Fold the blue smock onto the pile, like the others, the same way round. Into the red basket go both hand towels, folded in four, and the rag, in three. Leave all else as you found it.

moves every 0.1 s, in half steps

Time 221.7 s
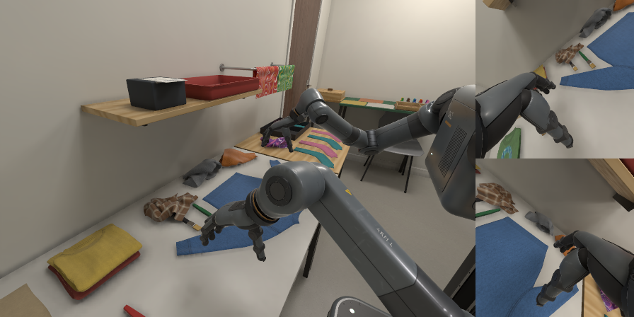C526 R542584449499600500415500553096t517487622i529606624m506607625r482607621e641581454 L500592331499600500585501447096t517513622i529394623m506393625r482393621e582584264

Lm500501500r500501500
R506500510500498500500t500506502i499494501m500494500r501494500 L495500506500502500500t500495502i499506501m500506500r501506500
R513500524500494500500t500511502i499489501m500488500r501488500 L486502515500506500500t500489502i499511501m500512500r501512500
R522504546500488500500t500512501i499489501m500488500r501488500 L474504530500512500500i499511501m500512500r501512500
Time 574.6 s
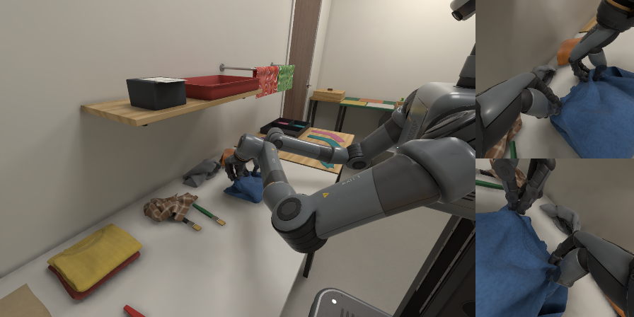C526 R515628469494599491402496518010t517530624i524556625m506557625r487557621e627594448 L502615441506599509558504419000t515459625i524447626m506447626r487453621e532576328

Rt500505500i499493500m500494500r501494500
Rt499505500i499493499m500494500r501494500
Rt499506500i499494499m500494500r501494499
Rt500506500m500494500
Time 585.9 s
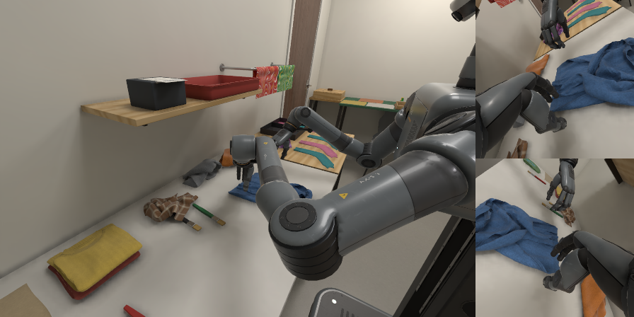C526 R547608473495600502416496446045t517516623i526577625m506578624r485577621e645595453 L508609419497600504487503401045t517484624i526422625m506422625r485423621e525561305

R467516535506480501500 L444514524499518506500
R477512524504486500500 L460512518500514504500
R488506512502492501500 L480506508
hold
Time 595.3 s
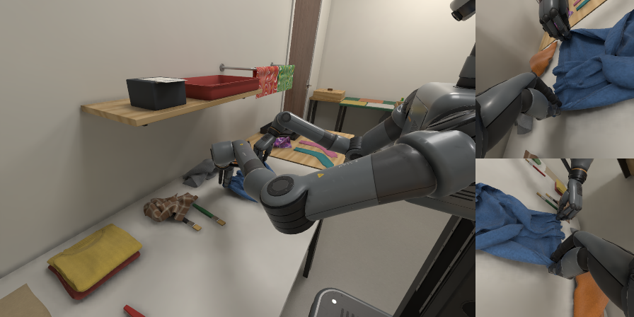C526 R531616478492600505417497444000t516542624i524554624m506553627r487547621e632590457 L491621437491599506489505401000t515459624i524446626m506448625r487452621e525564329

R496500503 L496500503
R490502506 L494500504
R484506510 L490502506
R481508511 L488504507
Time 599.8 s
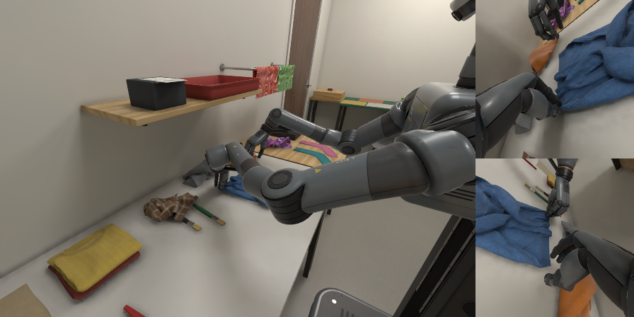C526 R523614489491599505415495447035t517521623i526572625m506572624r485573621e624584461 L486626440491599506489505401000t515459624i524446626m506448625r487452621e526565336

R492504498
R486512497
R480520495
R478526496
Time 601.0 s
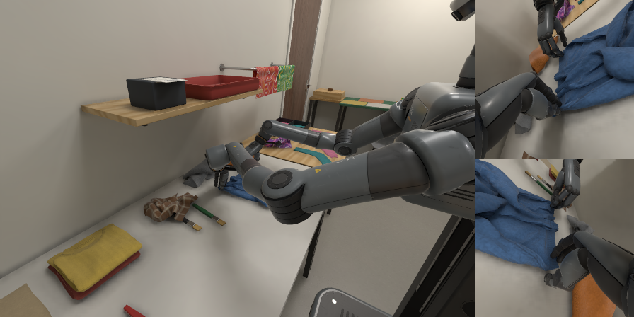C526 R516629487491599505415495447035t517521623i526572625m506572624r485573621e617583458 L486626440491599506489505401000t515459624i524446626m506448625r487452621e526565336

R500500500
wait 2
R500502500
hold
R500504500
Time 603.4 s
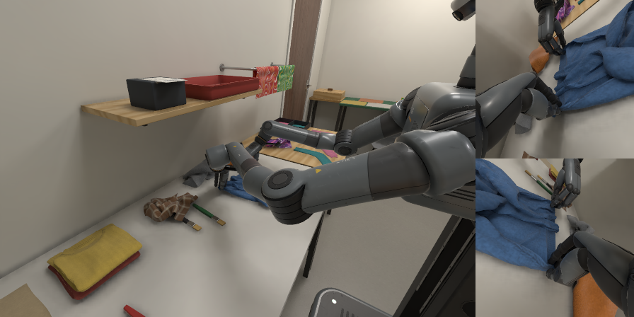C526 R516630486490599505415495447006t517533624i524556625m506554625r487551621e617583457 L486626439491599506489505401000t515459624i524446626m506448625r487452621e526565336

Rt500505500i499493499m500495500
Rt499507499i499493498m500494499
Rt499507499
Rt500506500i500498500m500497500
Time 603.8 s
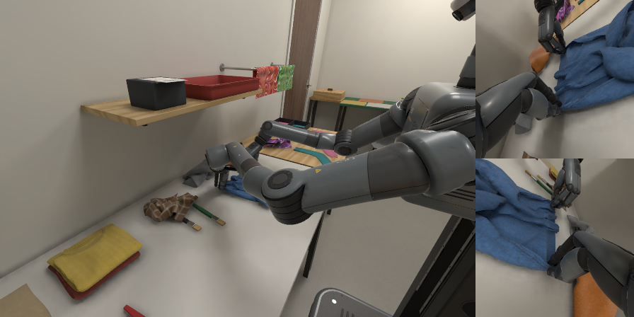C526 R516630486490599505415495447000t516536624i524551625m506549625r487548621e617583457 L486626440491599506489505401000t515459624i524446626m506448625r487452621e526565336

Rt501508497i500495498m500498499
R502504501t503524490i499485494m500493496
Rt506539480i498476488m500488493
R502506501t507543475i498474486m500487492
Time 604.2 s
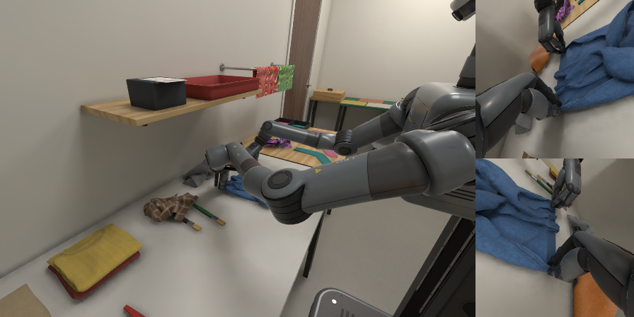C526 R516630487491599506415495447000t516538624i524550625m506548625r487548621e617583457 L486626440491599506489505401000t515459624i524446626m506448625r487452621e526565336

Rt507542476
R502504501t508537478
hold
Rm500487493
R502506501
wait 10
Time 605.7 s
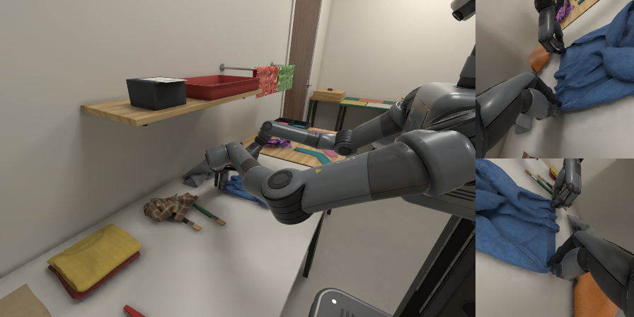C526 R516630486490599506415495447000t514545622i524549624m506548625r487548621e617583457 L486626440491599506489505401000t515459624i524446626m506448625r487452621e526565336

R502498501498502499500 L499494502501498498500
R502488501497504501500 L500486500504496496500
R500476500494504504500 L500480500510494494500
R499468497491506505500 L504476502513492491500
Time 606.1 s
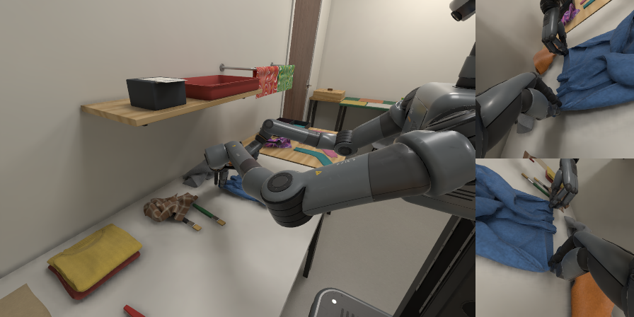C526 R516626486489599502414492449000t514545622i524549624m506548625r487548621e618583458 L486623440494599510493510401000t515459624i524446626m506448625r487452621e526565334

R496466494490508506500 L507478508516492490500
R495470488487508509500 L511486514516494490500
R489478481484506510500 L511494519516496490500
R485486477482504509500 L514496522513496491500
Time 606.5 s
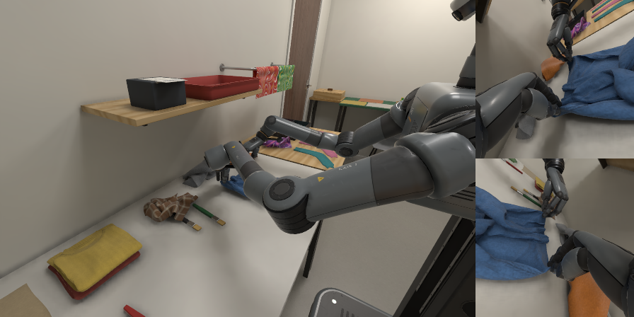C526 R514621483483598493413482455000t514545622i524549624m506548625r487548621e619584457 L488620444501598521498521402000t515458624i524447626m506448625r487452621e527567332

R482490473484502510500 L514498522513496491500
R483494471484502510500 L515500523513498491500
R485500472482504509500 L514502522513498491500
R484506474481504511500 L514506522516498490500
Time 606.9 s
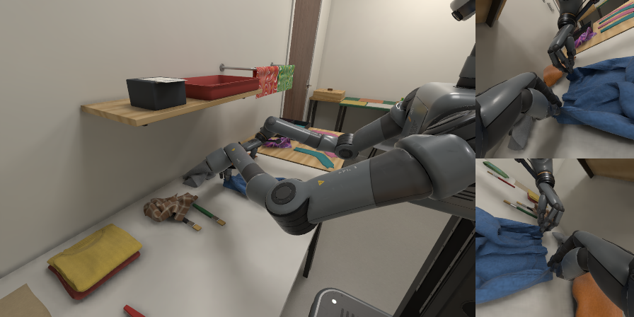C526 R510620477476595481413470460000t514545622i524549624m506548625r487548621e618586454 L492620449507595531501531405000t515458624i524447626m506448625r487452621e529570334

R485514477480502513500 L514514518517498488500
R487520480481502511500 L511518514517498488500
R490520484485502508500 L507516512513498491500
R495516488488502505500 L505512507510498494500
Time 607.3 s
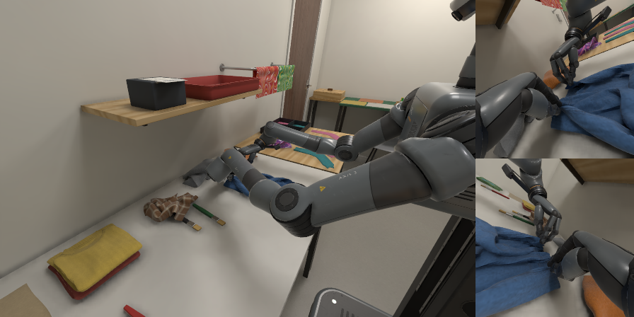C526 R507623473469590470416459465000t514545622i524549624m506548625r487548621e617587452 L494623452514590541506541409000t515458624i524447626m506448625r487452621e532574336

L503506504
R499502497
R500500500
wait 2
R500500500
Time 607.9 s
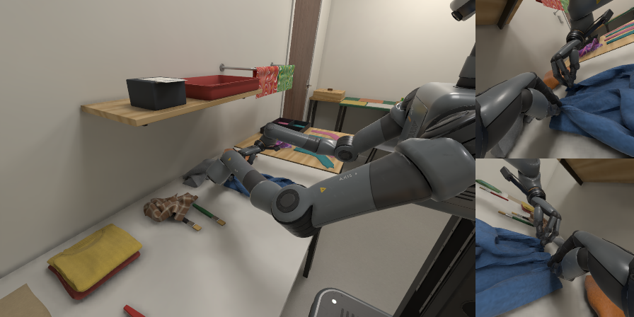C526 R507624472468589468416458466000t514545622i524549624m506548625r487548621e616587451 L494624453514589542506542409000t515458624i524447626m506448625r487452621e533575336

R500500500497502501500 L500500500501500498500
R498502499496502503500 L500502500504500497500
R497506496493500505500 L501504503507498495500
R497506496489502508500 L503506504512498493500
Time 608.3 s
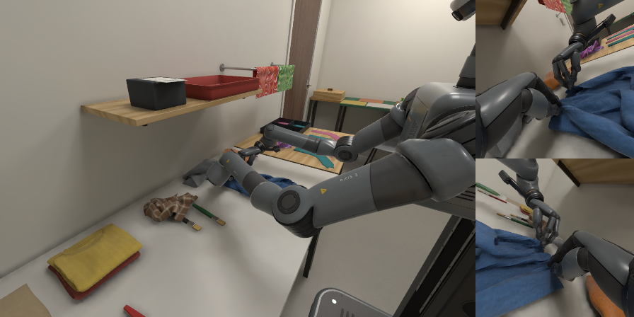C526 R506625471465587465417454469000t514545622i524549624m506548625r487548621e616587451 L494624453517587546508545411000t515458624i524447626m506448625r487452621e534576337

R497506496487502509500 L503506504513498491500
R496508494487502509500 L503506504513498491500
R496506496488502507500 L501506503512498493500
R497506496491502505500 L503506504510498494500
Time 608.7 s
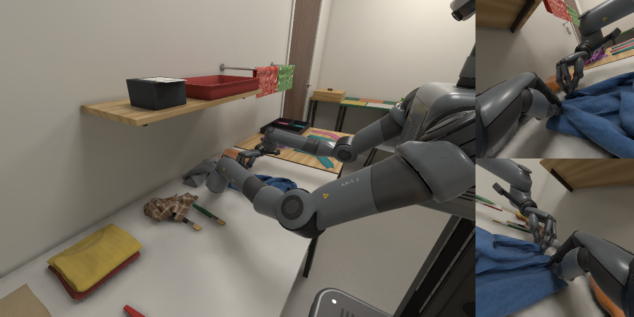C526 R505626470460581458419447475000t514545622i524549624m506549625r487548621e615587450 L495625454521581554512553416000t515458624i524447626m506448625r487452621e536579339

R499504497494500504500 L502504501506498496500
L502500501
hold
hold
hold
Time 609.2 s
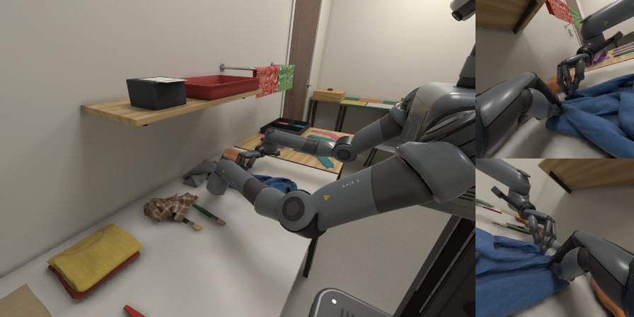C526 R505626470459580456420446475000t514545622i524549624m506549625r487548621e615587450 L495626454521580556513554417000t515458624i524447626m506448625r487452621e537580339

Rt508530483i498479489m500489493r500501501 Lt508462478i498526487m500512493r500499500
Rt505514493i500494497m500500498r499507501 Lt505480490i499512494m500503496r499493501
Rt503493500i501508500m500507498r499511501 Lt502503498i500496499m500493499r499489500
Rt503485502i501514500m500513500r499513500 Lt502511500i501490499m500489500r499485501
Rt503482503i501514500m500510500r499508499 Lt502513500i501489499m500490500r499492500
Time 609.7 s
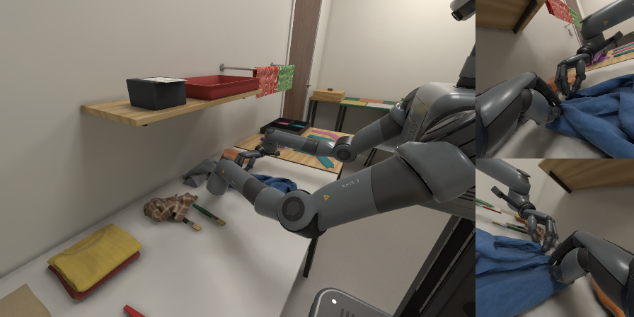C526 R505626470459580456420446476005t516537622i525558624m506558624r486560621e615587450 L495626454521580556513554417007t516464623i525441625m506440624r486439621e537580339

Rt502486503i501511500m500508501r500505499 Lt501511501r500495500
Rt500496501i500503500m500503500 Lt500504500i500497500m500498500
Li500501500
Rt500502499i500498500 Lt500499500m500501500
hold
Rt500501500
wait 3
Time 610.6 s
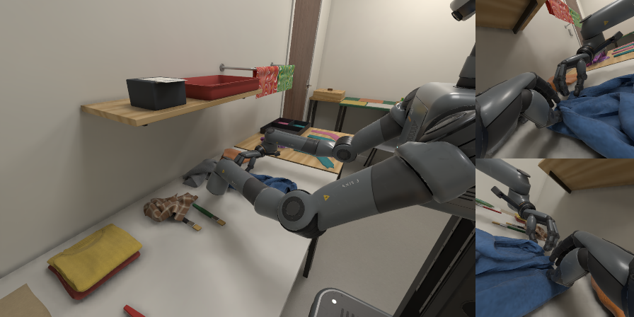C526 R505626470459580456420446476016t517531624i525563624m506563625r486563621e615587450 L495626454521580556513554417016t517469623i525437624m506437624r486437621e537580339

R493498505502502501500 L491500505
R484498510501504503500 L485498508501498503500
R476494517502506505500 L478494514504494504500
R474490521504508506500 L471492514504492506500
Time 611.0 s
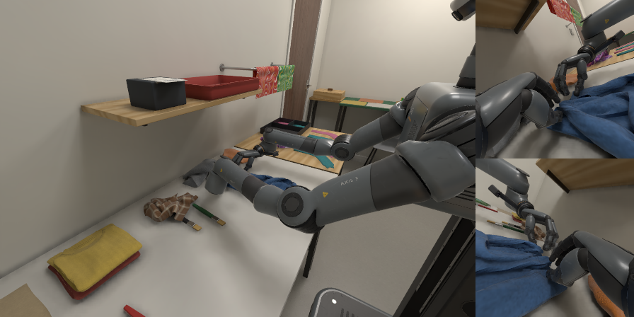C526 R502626472456580458420444477016t517531624i525563624m506563625r486563621e612585451 L492625456519580557514555418016t517469623i525437624m506437624r486437621e537578342

R479476521507510504500 L470480512500490509500e489484504
R488468521511510501500 L474470503496490509500e481486484
R497462519513508497500 L483464494494492508500e479488470
R505462516510506494500 L487462489491494509500
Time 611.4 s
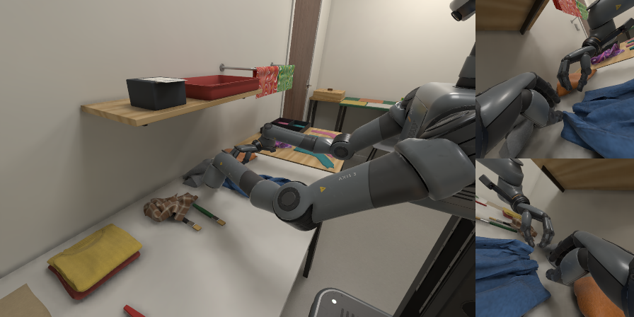C526 R499620477453582467419445479016t517531624i525563624m506563625r486563621e612585451 L486620457511582557516555418016t517469623i525437624m506437624r486437621e534575340

R513464513509504491500 L493464483488496505500
R518464513508504488500 L497466479486496502500
R525468512508504488500 L503470475486498502500
R529470510507502490500 L509470473487498500500
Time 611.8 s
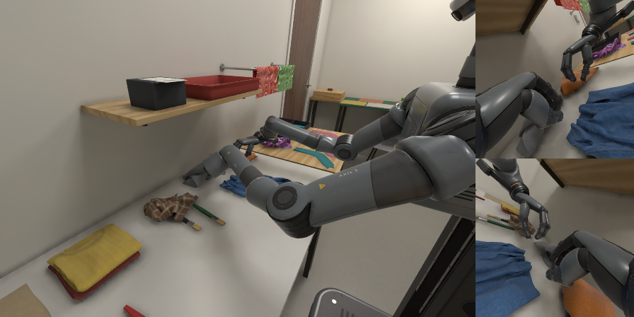C526 R503612480459587473414453478016t517531624i525563624m506563625r486563621e617586452 L485612452506587549517547413016t517469623i525437624m506437624r486437621e529571332

R532474507505502489500 L512474470488498501500
R533478505504502491500 L512478470488498501500
R528484503504500493500 L512484475491498500500
R521490502503500495500 L509490482
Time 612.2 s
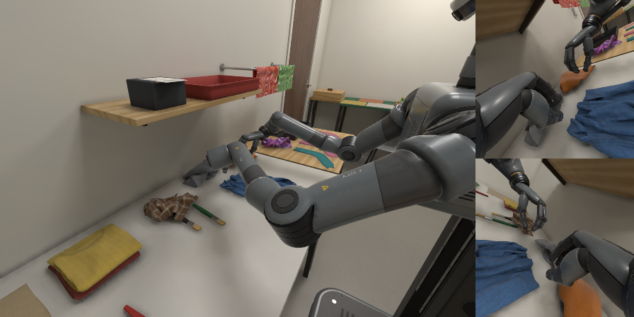C526 R510608481464591477411459477016t517531624i525563624m506563625r486563621e622588454 L488608446505591541518540410016t517469623i525437624m506437624r486437621e527569324

R511494501 L504496491498500499500
hold
R500500500 L500500500
hold
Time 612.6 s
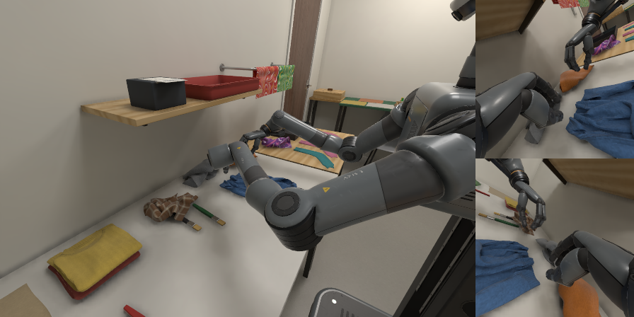C526 R511607482466591477411461477016t517531624i525563624m506563625r486563621e623589454 L488607445506591541518539410016t517469623i525437624m506437624r486437621e527569323

R503500499t500497500i500503500m500503500r500503500 L503498499t500504500i500496500m500496500r500496500
R515496492504498497500t500491500i501508500m500508500r499509500 L513496491496502503500t500510500i501491500m500491500r499491500
R531492486505496494500t500488500i501511500m500511500r499512500 L526492479492504503500t500512500i501489500m500489500r499489500
R550488476507492490500m500509500 L544490466487506503500
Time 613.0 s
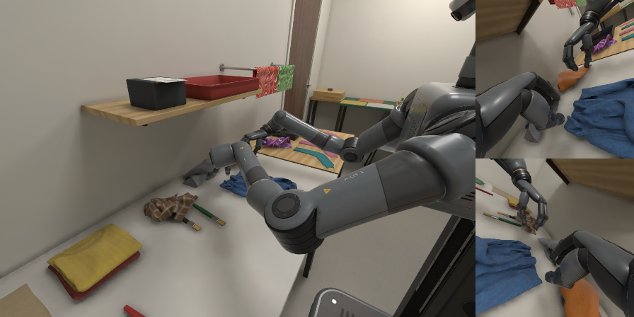C526 R514607480468592479410463475030t517523624i526570624m506570625r485571621e625590454 L491607443505592538517537409032t517477623i526429624m506429624r485429621e527568320

R564488469511490487500 L557488457485506504500t500504500
R570490466511490487500 L563490453483508503500
R570494463511490487500 L565492454483508503500
R570496463512488486500 L566496457482508505500
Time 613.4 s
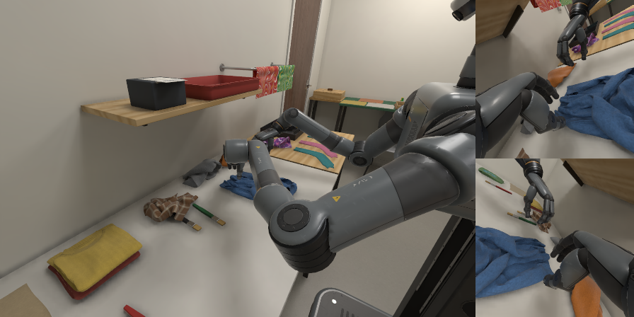C526 R529605473477596485410473466040t517518624i526574624m506575625r485575621e636594453 L504605433504596527511526404039t517481623i526425624m506425624r485425621e527567310

R570498463512488486500 L565500458480508504500
R570502463510490485500e545512491 L567502459483508503500
R570506461509492487500 L569504460484506501500
R569508460508492488500 L567508459486504502500e503492475
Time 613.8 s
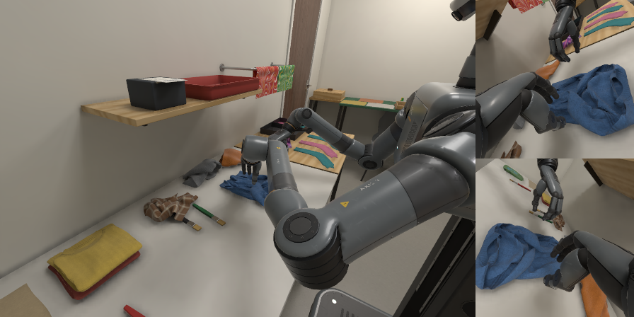C526 R545605466488599492410486458040t517518624i526575624m506575625r485575621e647596451 L518605423502599514506514401039t517481623i526425624m506425624r485425621e528566304

R566512461508490488500 L566512461486504502500
R566518461509490487500 L566520461486504502500
R563520462508492488500 L562522464486504502500
R551518469507494490500 L551518469487504503500
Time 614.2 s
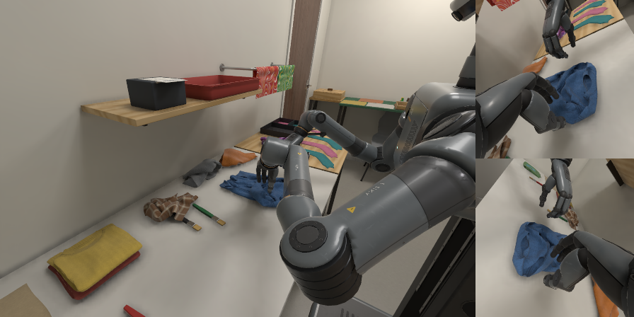C526 R559609458496600498412496452040t517518624i526575624m506575625r485575621e659598448 L532609415501600504503504400039t517481623i526425624m506425624r485425621e530566299

R536514477504496493500 L537512478492504503500
R519508489 L519508489496502500500
hold
hold
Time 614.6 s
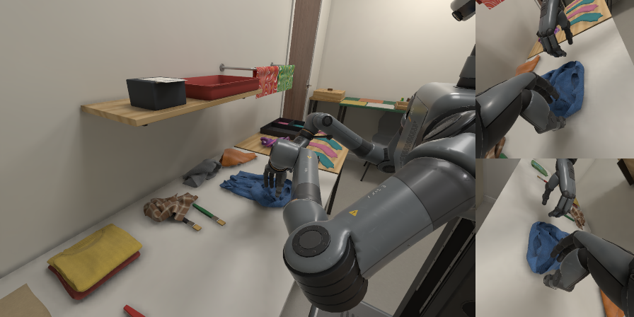C526 R564611455500600500413500451040t517518624i526575624m506575625r485575621e663598447 L537611411500600500501500400039t517481623i526425624m506425624r485425621e530566298

hold
R501508498t500505500i500498500m500497500r500498500 L501508503t500497500i500502500m500502500r500503500
R501518498i500496500m500495500r500496500 L501518503t500495500i500504500m500504500r500505500
R503530499t500502500i500499500m500498500r500495500 L501530503m500504500
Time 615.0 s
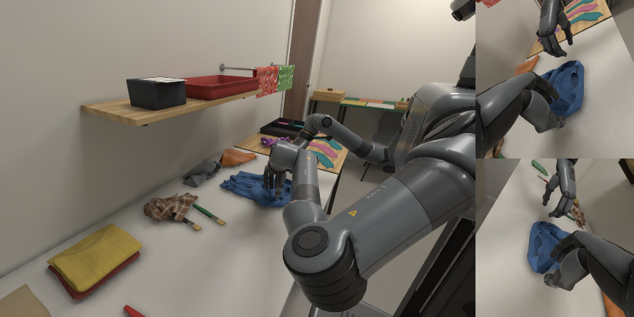C526 R564613454500600500413500451035t517522624i526573624m506573625r485574621e663598447 L537613412500600500501500400035t517479623i526427624m506427624r485428621e531567298

R503538499t500509498i500496499m500498499 L501538503t500496500i500502500m500501500
R501542498t500501500i500499500m500499500r500499500 L503542504t501486497i499507499m500503499
R501542498t500506499i500497500m500498500e505506485 L501540503t500499500i500501500m500501500
R500544500t501511497i500494499m500495499e505506485 L500542500t501491498i500505499m500504499
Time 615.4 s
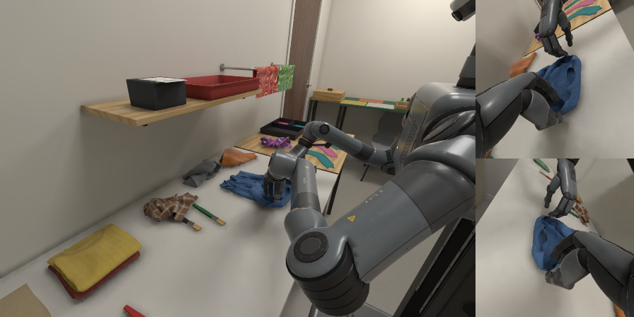C526 R565622454500600500413500451028t517526623i526570624m506571625r485571621e666599444 L537621413500600500501500400022t517470622i525433624m506430624r485430621e533571299

R499540497502498501500t500498500i500500501m500499500e506504487 L502540501t499507502i500497501m500500501
R501532498 L502534501
R500524500500500500500i500503501r500499500 L500524500
R500514500 L500512500t500503500i500499500m500499500
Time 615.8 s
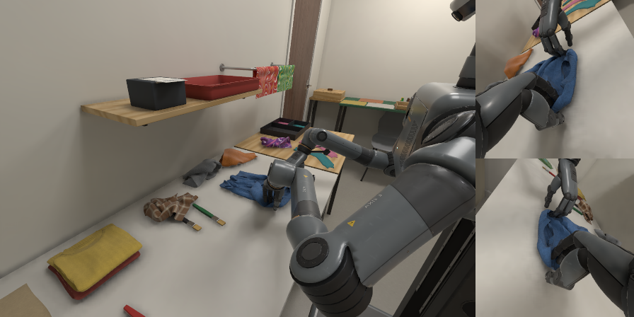C526 R564629454500600500413500450028t517525623i526570625m506569624r485571621e667600442 L538629413500600500501500400029t516475624i526430625m506431625r485430621e535574299

Rm500501500
hold
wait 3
L500502500
R500502500
